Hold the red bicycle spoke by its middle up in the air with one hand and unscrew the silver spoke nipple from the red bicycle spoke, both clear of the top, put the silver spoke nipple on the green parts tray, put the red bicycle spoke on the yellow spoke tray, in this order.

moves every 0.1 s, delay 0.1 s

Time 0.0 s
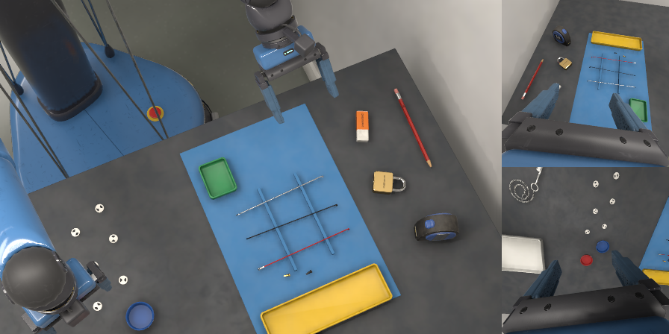C571 R430782288500600500577500564094e389748352 L522789374535573441410510458094e445763462

hold
B502503498
B507511492
B513522483
B519532475
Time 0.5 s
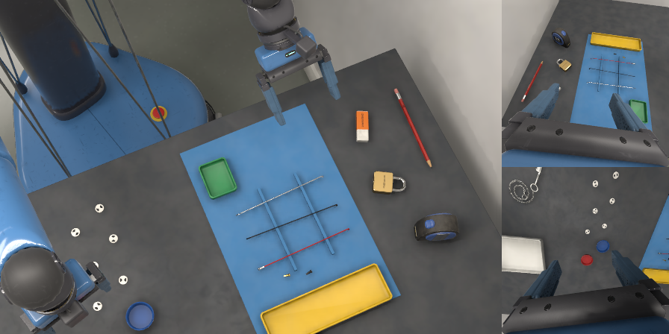C571 R430781288501600500578499562094e392748353 L525788371534573441409511460094e451763461

B525540469
B530546465
B533550461
B533552459
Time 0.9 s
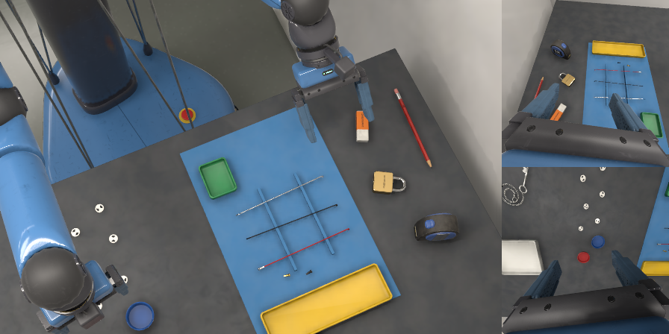C571 R439781287500600500584500554094e406748356 L541789360527573437405510470094e476763457

B533551458
B532548461
B529544465
B524538470
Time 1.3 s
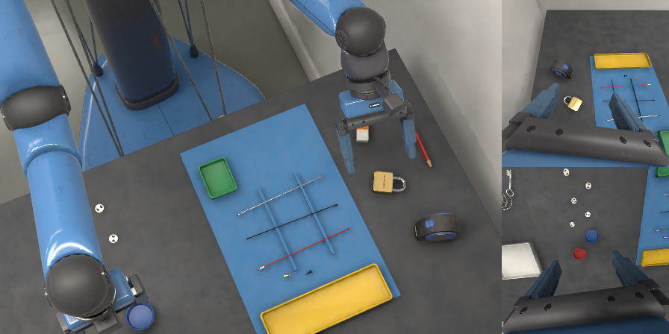C571 R445782285500600500590500543094e421748357 L556789345520573434402510482094e502763450

B518529477
B512520485
B505509493
hold
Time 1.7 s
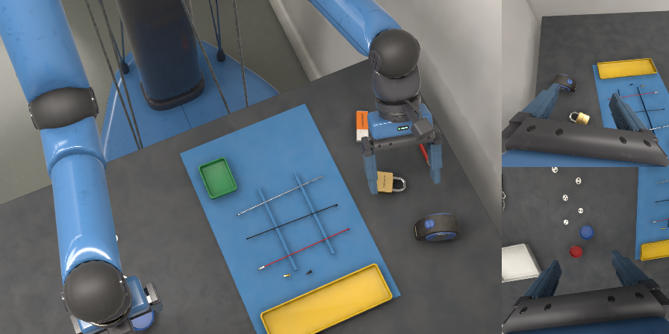C571 R449782284500600500592500538094e427748357 L562789338516573434401509487094e514763445

hold
hold
R501500500
hold
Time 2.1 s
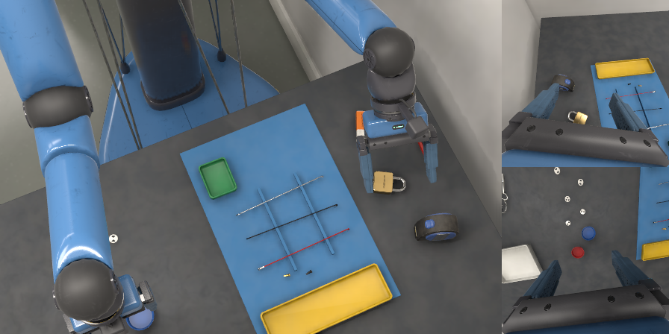C571 R447782284500600500592500538094e427748357 L560788338517573433401510487094e513763446

hold
hold
hold
hold
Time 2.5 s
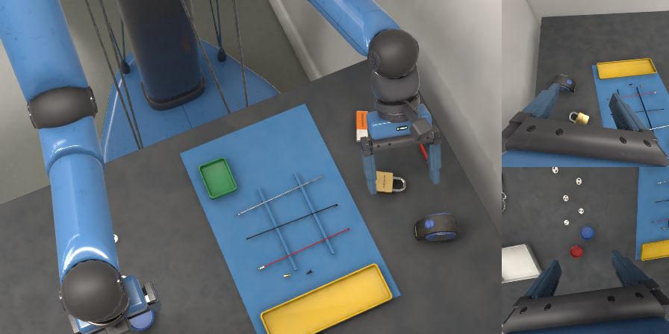C571 R448782284500600500592500538094e427748357 L561789338516573434401510486094e513763446

hold
R501501500
R501505500e500505500 L501499500e501505499
R501510500e500511500 Le501511498
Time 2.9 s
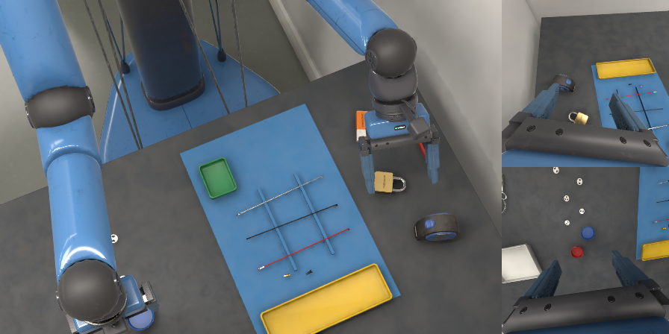C571 R448783284500600500592500538094e427749357 L561789338516573433401510486094e513763445

R500513500e500514500 Le502514497
R499514500e500516500 Le502516496
R499517500e500518500 Le503518495
R500518500e500519500 Le503519494
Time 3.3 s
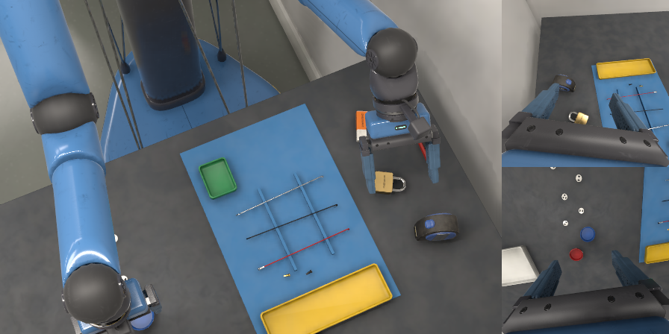C571 R448790284500600500592500538094e427756357 L561789338516573434401510486094e514771444

R500517500e500518500 Le504518494
R500516500e500517500 Le504517494
R500514500e500515500 L500500500e503515495
R500511501e500512500 L500501500e502512496
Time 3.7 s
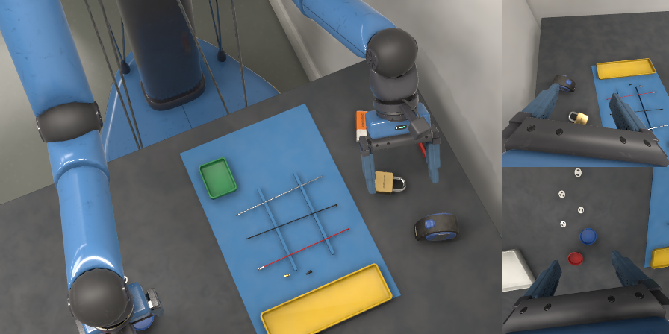C571 R448797284500600500592500538094e427764357 L561789338516573433401510486094e516778441

R500508501e500508500 Le502507497
hold
hold
R500500500
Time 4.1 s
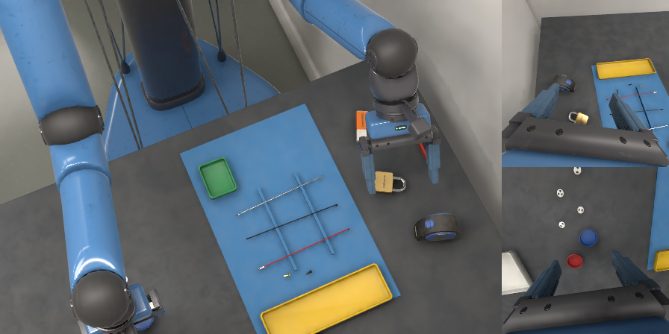C571 R448799284500600500592500538094e427766357 L561789338516573433401510486094e516780440

hold
hold
L496505497502504500460
L492510492504508499460
L485517486506514498460
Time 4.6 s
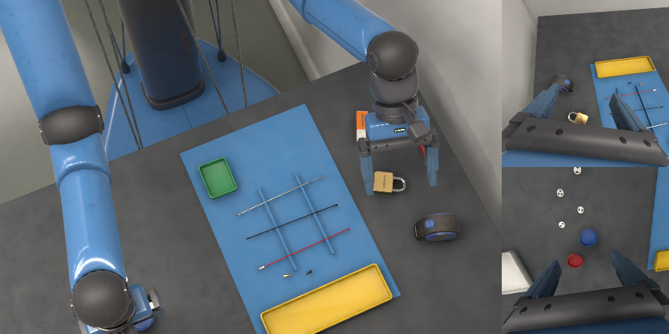C571 R448799284500600500592500538094e427766357 L559791337513575435401511493094e517780439

L479523481508521498500
L472527478509527498460
L467528478509530498461
L464526479508532498500
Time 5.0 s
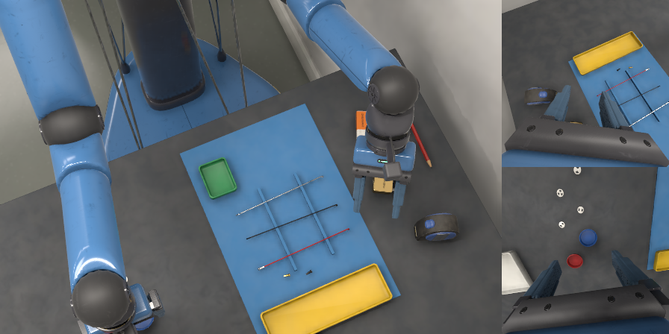C571 R448799284500600500592500538094e427766357 L548803328492583444406513532040e520778430

L463524482507533499500
L462521485506534500500
L462517488504533501500
L465513491503530502500
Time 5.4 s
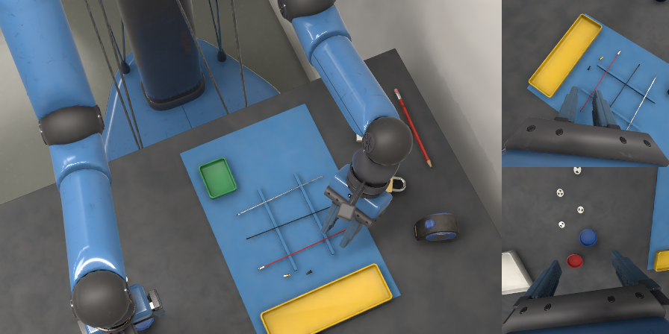C571 R448799284500600500592500538094e427766357 L531812320469587462434509575030e523775417

L470509494502525503500
L479505496501518502500
L487502499500511502500
L494500500500505501500
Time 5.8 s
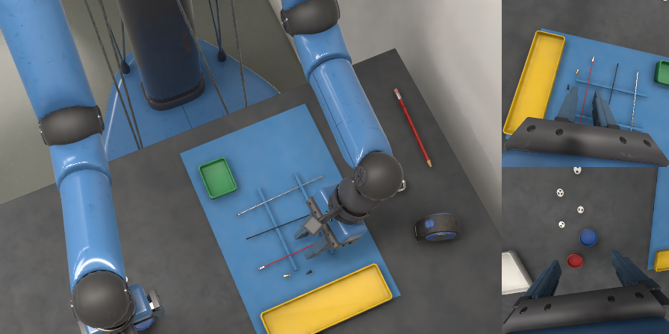C571 R448799284500600500592500538094e427766357 L521815319457587475458505591030e524772410

hold
hold
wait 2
L500503500500500500480
L500507500
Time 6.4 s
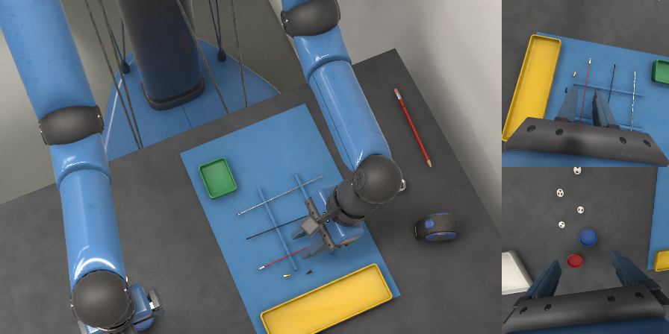C571 R448799284500600500592500538094e427766357 L520815319456587476460505591030e524772409

L500511500
L500514500
L500513500
L500510500
